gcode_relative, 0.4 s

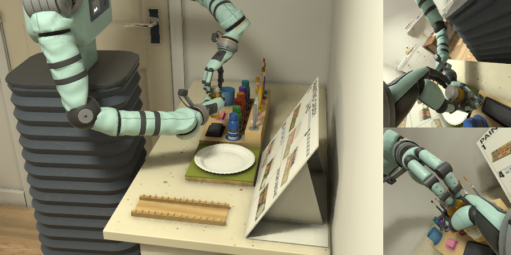R 396 44 164, -17 98 0, 98 17 2, 0, tips 12 43 100, 18 42 103, 4 31 99. L 405 0 205, 1 0 -100, 50 87 0, 42, tips 13 -12 105, 20 -67 105, 5 -66 105. Base. Camera 544 -1446 780, -13 89 -44, 99 13 -3

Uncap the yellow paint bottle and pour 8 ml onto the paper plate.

T1 M100 (index) 0.0 0.5 1.2
T1 M100 (middle) 1.0 -1.0 -0.2
T2 G91 G1 X-1.2 Y1.3 Z-0.1 A-4.8 B-9.3 C0.3 S42.2
